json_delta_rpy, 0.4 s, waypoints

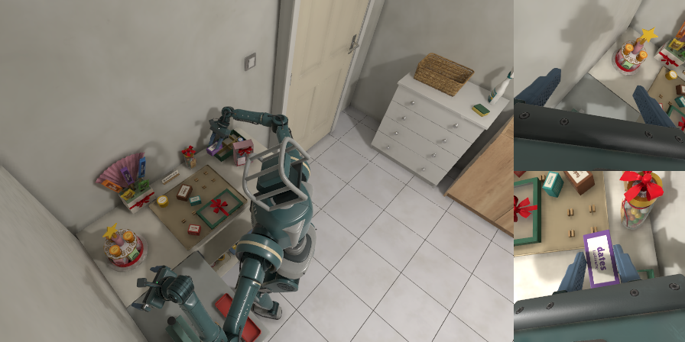R 536 -391 156, 21 59 -78, 94 -34 0, 42. L 354 481 435, 74 3 -67, 5 -100 0, 110. Base. Camera -77 654 1494, 19 -57 -80, -94 -34 2

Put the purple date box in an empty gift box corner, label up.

{"right": {"position": {"x": -24.0, "y": -65.4, "z": -48.8}, "rotation": {"roll": 0.7, "pitch": -0.5, "yaw": -5.7}, "grip": 0.37}, "left": {"position": {"x": -0.1, "y": 0.1, "z": 0.0}}, "base": {"forward": -0.1, "left": -0.2, "turn_left": 0.0}}
